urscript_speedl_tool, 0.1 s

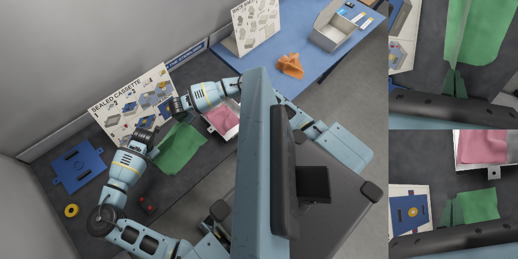R -15 972 524, 20 94 29, 76 4 -65, 2. L -190 971 322, -5 100 2, 73 5 -68, 2. Base. Camera 1089, 2 91 42, 100 -2 0

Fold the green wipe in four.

speedl(in_tool([-0.034, 0.147, 0.085, 0.38, 0.00, 0.11]), a=5) # right
rq_move(255) # right
speedl(in_tool([0.009, 0.149, 0.092, 0.45, 0.01, -0.02]), a=5) # left
rq_move(251) # left
set_base([0.000, 0.000, 0.00])
